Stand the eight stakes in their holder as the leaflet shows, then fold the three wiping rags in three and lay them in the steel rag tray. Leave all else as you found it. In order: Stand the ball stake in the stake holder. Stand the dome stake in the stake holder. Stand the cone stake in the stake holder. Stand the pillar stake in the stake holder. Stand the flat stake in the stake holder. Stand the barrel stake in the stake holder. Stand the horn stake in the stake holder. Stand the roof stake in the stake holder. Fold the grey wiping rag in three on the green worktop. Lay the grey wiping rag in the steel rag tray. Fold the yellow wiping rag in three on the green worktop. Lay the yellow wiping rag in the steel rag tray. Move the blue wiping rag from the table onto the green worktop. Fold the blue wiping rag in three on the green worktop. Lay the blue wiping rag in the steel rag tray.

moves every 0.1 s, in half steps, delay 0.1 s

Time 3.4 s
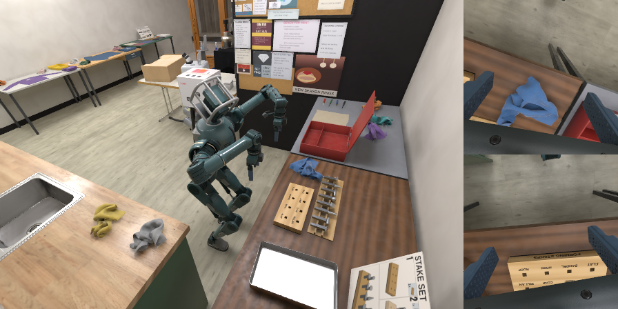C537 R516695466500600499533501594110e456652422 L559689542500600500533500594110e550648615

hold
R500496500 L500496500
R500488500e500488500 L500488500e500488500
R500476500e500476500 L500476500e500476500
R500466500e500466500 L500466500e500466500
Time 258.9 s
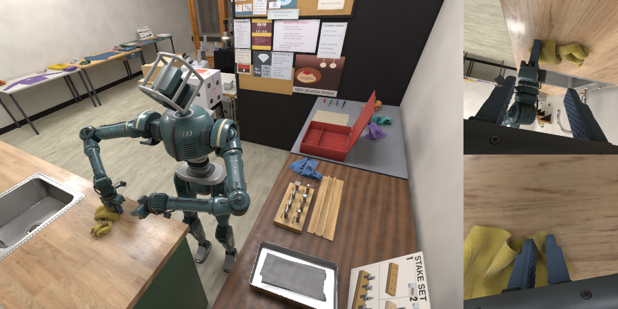C537 R332733438500600500596500473013e300645498 L381692409427557537455500411060e496668392

hold
R500504502502500500497
hold
R500504502500500500497
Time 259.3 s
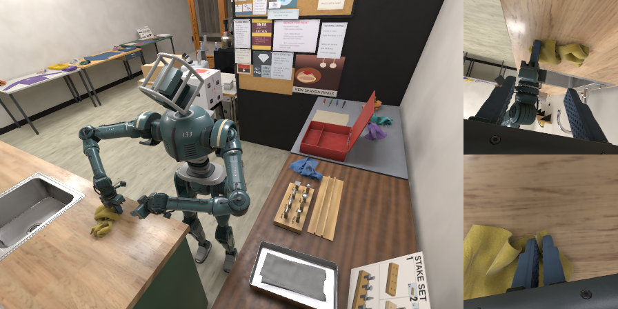C537 R332733438500600500596500472006e300644498 L381692409427557537455500411060e495668392

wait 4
R500504502502500500507
hold
hold
hold
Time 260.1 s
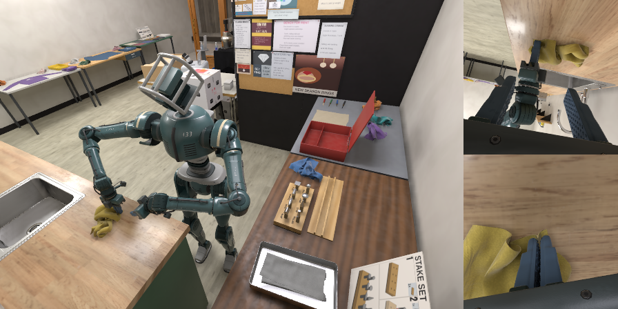C537 R332733438500600500596500473003e300644498 L381692409427557537455500411060e495668392

hold
R500496500500498500490
R500486500500494500500
R501472498498490500500
R503462495498488500500
R502454493498486500500
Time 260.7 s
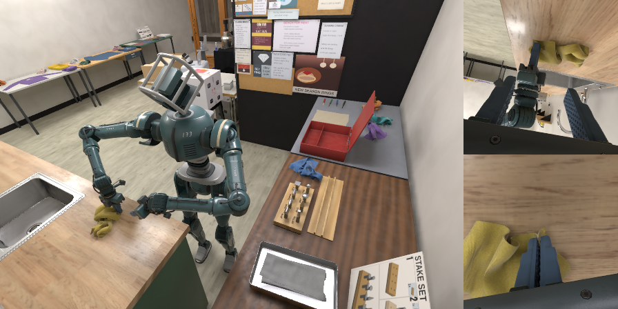C537 R332729437499600499598500478003e300643500 L381692409427557537455500411060e495668392

R502446493499482502500
R502436491497480503500
R502432491497478503500
R503430489497476503500
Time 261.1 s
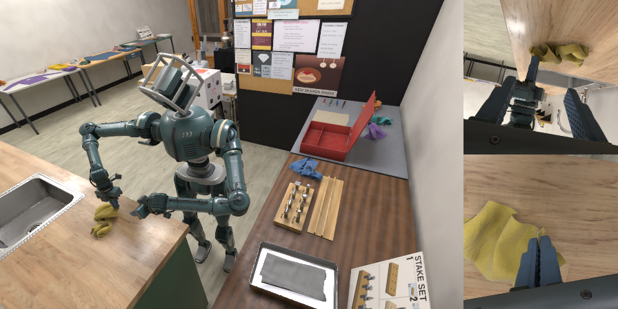C537 R333718436498600497599501489003e300641502 L381692409427557537455500411060e495668392

R505430486497474503500
R507432486497472505500 L500500500
R506436484498472507500e501478487
R506438482498472507500
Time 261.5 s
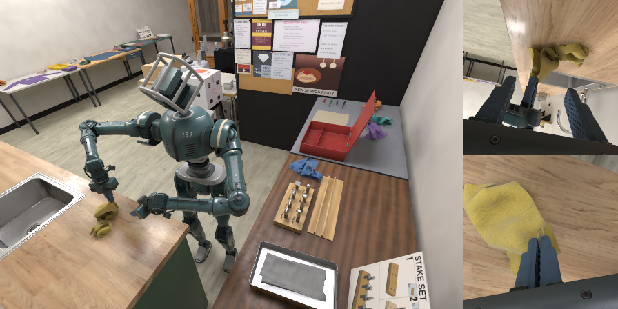C537 R334700433496600493599505512003e300637502 L381692409427557537455500411060e495668392

R508438482496472507500
R508440484495472505500
R508440484495472505500
R508438482496472507500
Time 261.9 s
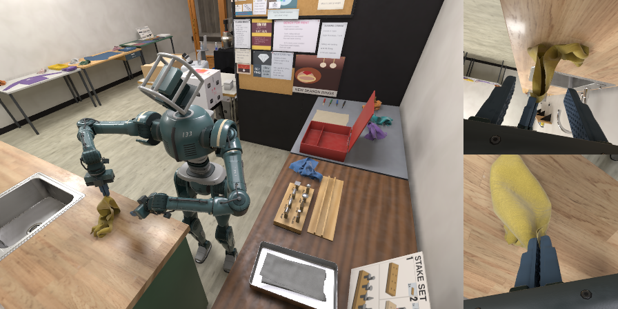C537 R336686429493599489594510533003e300633500 L381692409427557537455500411060e495668392

R508438482496470507500
R508438482496470507500
R508438482496472507500e506472482
R508434484496474507500e506470484
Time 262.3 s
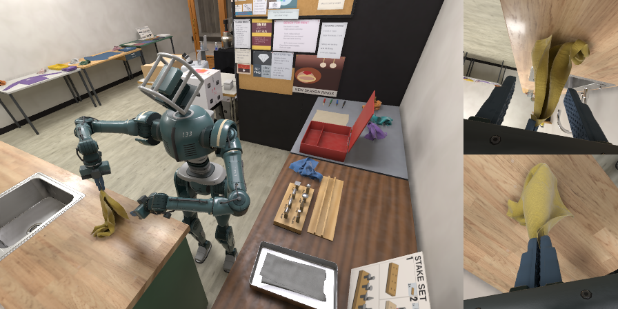C537 R338672425491598483583517552003e301628496 L381692409427557537455500411060e495668392

R509432485496474509500e506472484
R511430485496474509500e508470482
R511426487494474510500
R509426487495476512500
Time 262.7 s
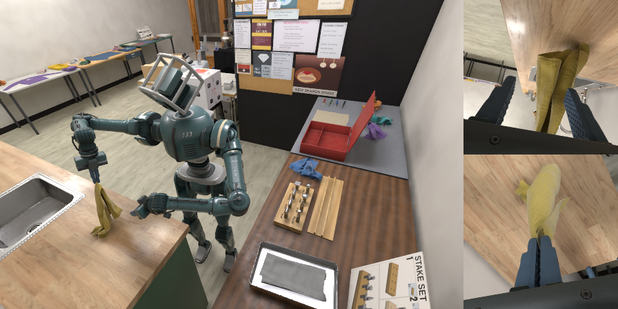C537 R340657422488597478570524567003e303622492 L381692409427557537455500411060e495668392

R510428489495478512500
R510434489494478510500
R508440490496480509500
R506448492498484509500
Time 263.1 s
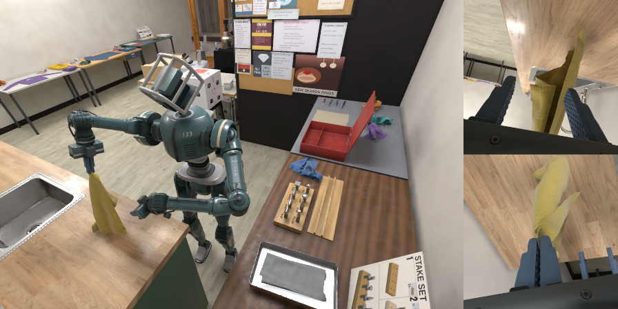C537 R342643420485595472557531576003e305617490 L381692409427557537455500411060e495668392

R506456492498486507500
R506464492497488505500
R505470495497490505500e506482499
R503478497497492503500
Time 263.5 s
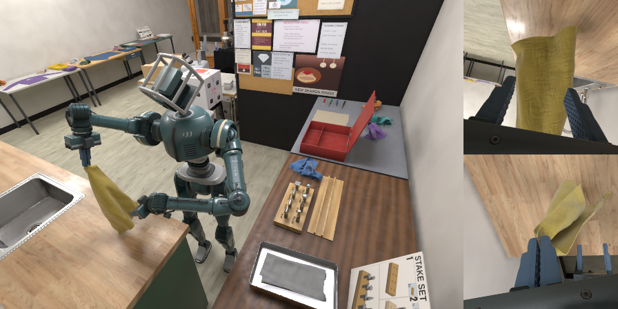C537 R344633418484594469546535581003e307613487 L381692409427557537455500411060e495668392

R501486498499496502500
R500492498
hold
R500500500500498500500
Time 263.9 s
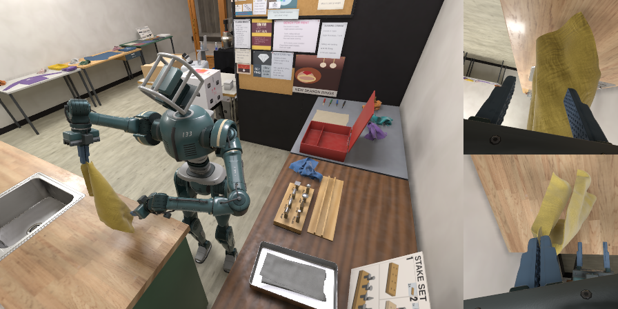C537 R344629418483593467542537583003e307610486 L381692409427557537455500411060e495668392

hold
hold
hold
hold
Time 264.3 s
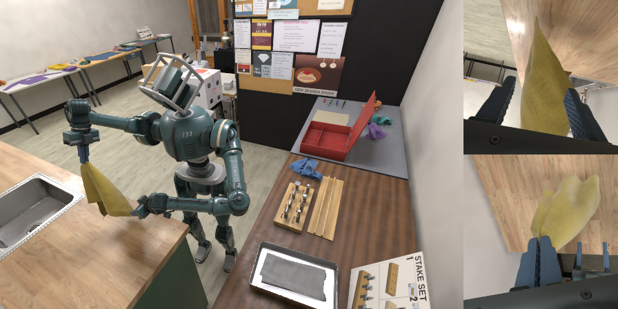C537 R344629418483593467542537583003e307611487 L381692409427557537455500411060e495668392

hold
hold
hold
hold
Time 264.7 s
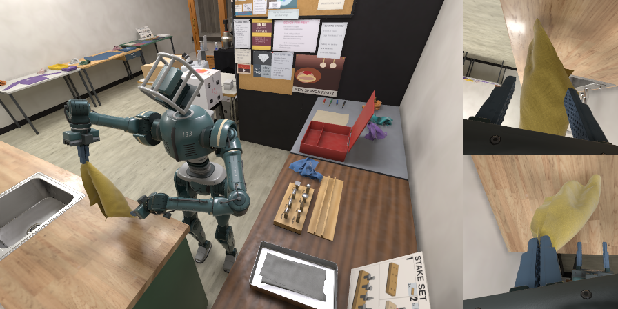C537 R344629418483593467542537583003e307611487 L381692409427557537455500411060e495668392

hold
hold
hold
hold
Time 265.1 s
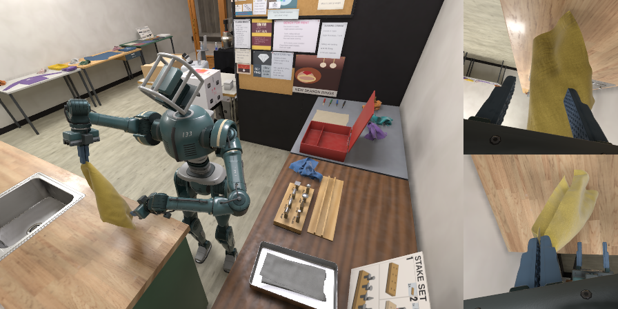C537 R344629418483593467542537583003e307611487 L381692409427557537455500411060e495668392

hold
hold
hold
hold
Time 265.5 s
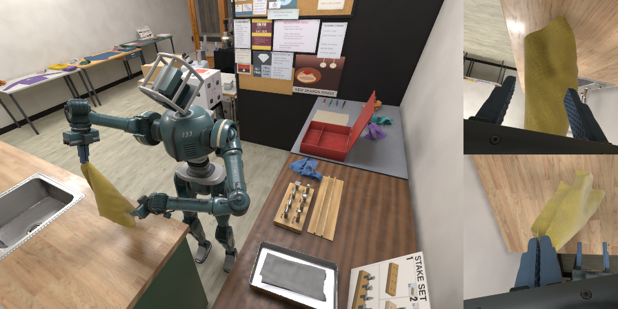C537 R344629418483593467542537583003e307611487 L381692409427557537455500411060e495668392

hold
hold
hold
hold
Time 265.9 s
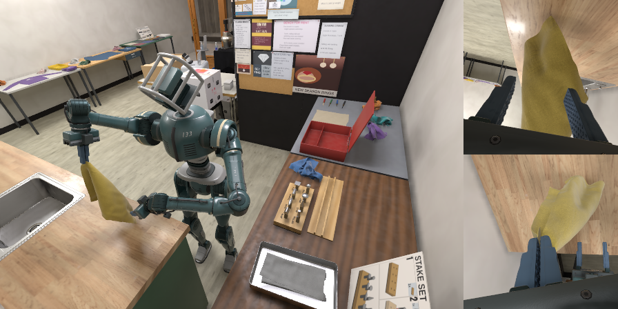C537 R344629418483593467542537583003e307611487 L381692409427557537455500411060e495668392

hold
hold
hold
hold
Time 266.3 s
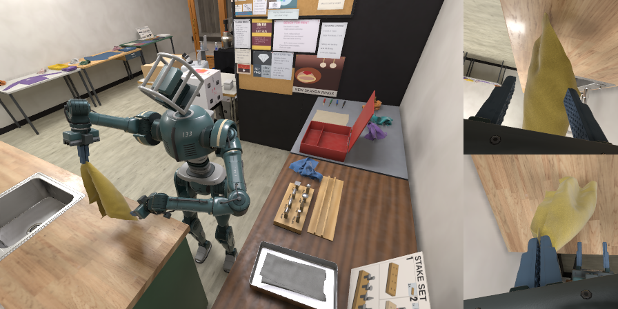C537 R344629418483593467542537583003e307611487 L381692409427557537455500411060e495668392

hold
hold
hold
hold
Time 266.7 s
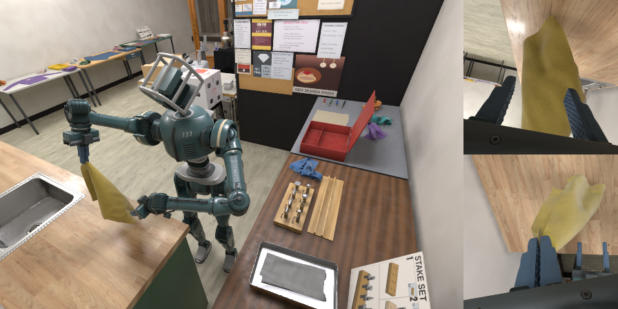C537 R344629418483593467542537583003e307611487 L381692409427557537455500411060e495668392

hold
hold
hold
hold
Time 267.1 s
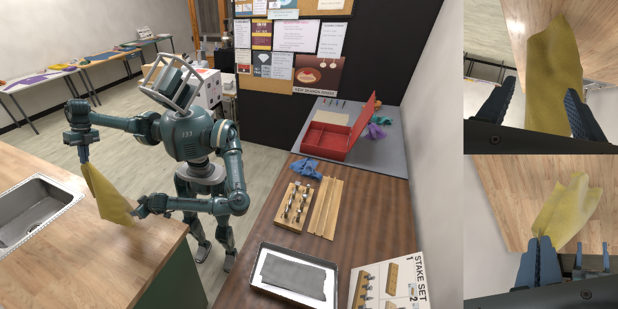C537 R344629418483593467542537583003e307611487 L381692409427557537455500411060e495668392

hold
hold
hold
hold
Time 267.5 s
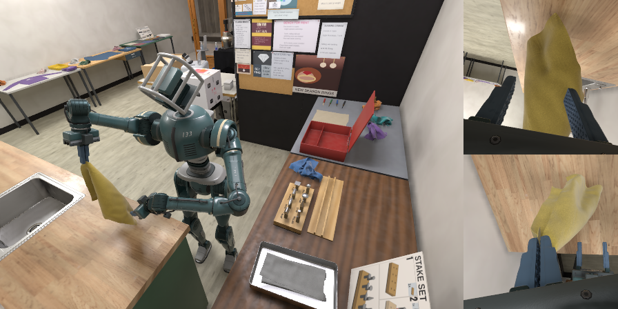C537 R344629418483593467542537583003e307611487 L381692409427557537455500411060e495668392

hold
hold
hold
hold
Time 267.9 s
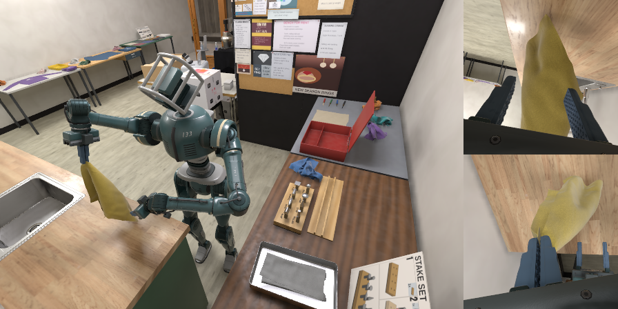C537 R344629418483593467542537583003e307611487 L381692409427557537455500411060e495668392

hold
hold
hold
hold
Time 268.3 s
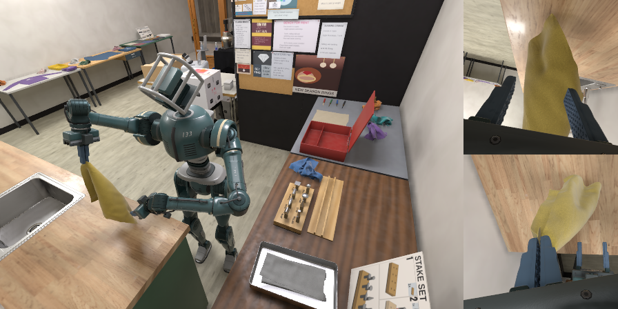C537 R344629418483593467542537583003e307611487 L381692409427557537455500411060e495668392

hold
hold
hold
hold
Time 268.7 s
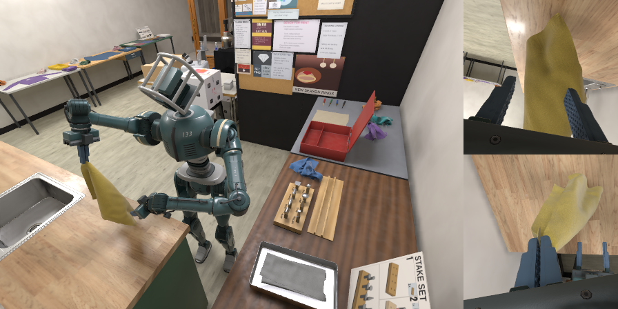C537 R344629418483593467542537583003e307611487 L381692409427557537455500411060e495668392

hold
hold
hold
hold
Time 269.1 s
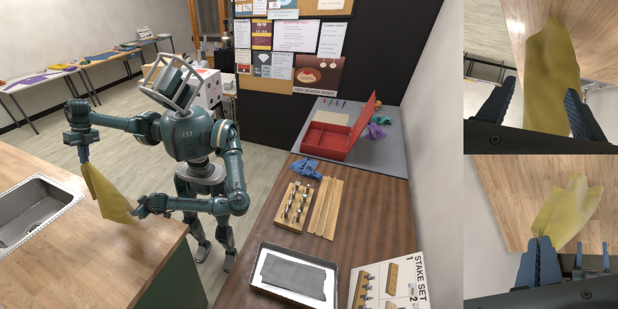C537 R344629418483593467542537583003e307611487 L381692409427557537455500411060e495668392

hold
hold
hold
hold
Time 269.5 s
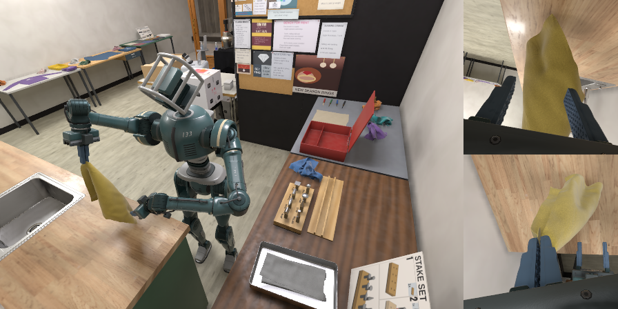C537 R344629418483593467542537583003e307611487 L381692409427557537455500411060e495668392

hold
hold
hold
hold
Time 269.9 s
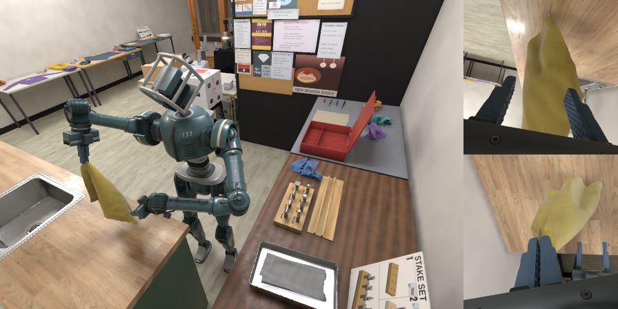C537 R344629418483593467542537583003e307611487 L381692409427557537455500411060e495668392

hold
hold
hold
hold
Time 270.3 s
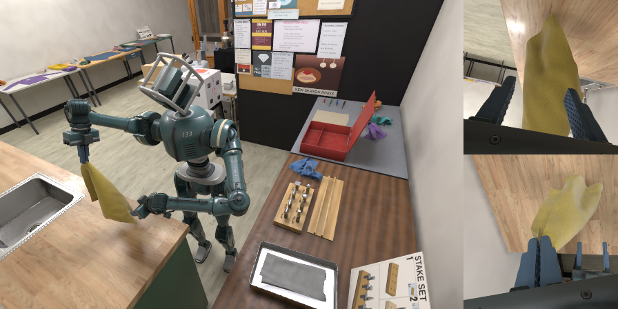C537 R344629418483593467542537583003e307611487 L381692409427557537455500411060e495668392

hold
hold
hold
hold
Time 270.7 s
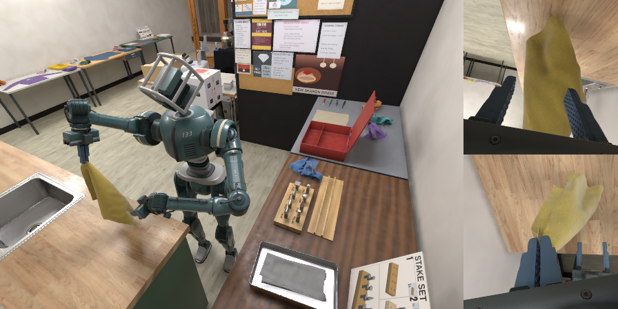C537 R344629418483593467542537583003e307611487 L381692409427557537455500411060e495668392

hold
hold
R500500500500494502500
R500500500503484505500
R500500500505472511500
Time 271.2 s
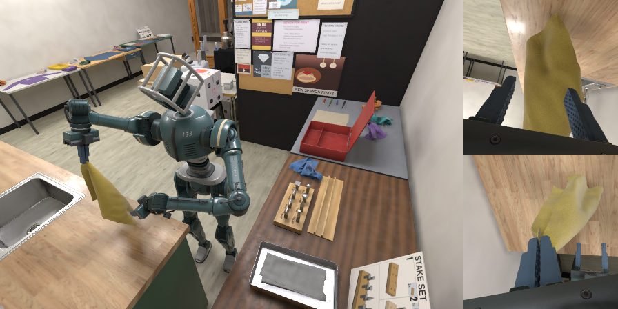C537 R344629418483593467538537584003e307611487 L381692409427557537455500411060e495668392

R500500500508462515500
R500500502509450518500
R500500500511440520500
R500500500512436522500e500502500
